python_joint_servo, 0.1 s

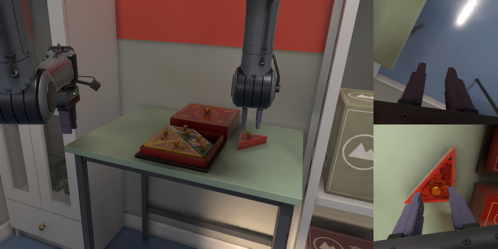R joints -5 -4 45 100 5 -93 -12, 282 -506 900, -1 0 -100, 62 78 0, 40. L joints 8 -2 -24 89 14 -97 68, 453 96 934, 0 0 -100, -85 53 0, 31. Torso joints 617. Base. Camera -451 251 1269, 79 -51 -35, -53 -85 4
right.servo_j([-0.084, -0.073, 0.789, 1.738, 0.086, -1.632, -0.209])
right.gripper.move(0.040)
left.servo_j([0.140, -0.031, -0.410, 1.553, 0.243, -1.698, 1.182])
left.gripper.move(0.031)
torso.move(0.617)
base.move(0.000, 0.000, 0.000)

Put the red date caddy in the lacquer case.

right.servo_j([-0.081, -0.081, 0.796, 1.703, 0.084, -1.585, -0.215])
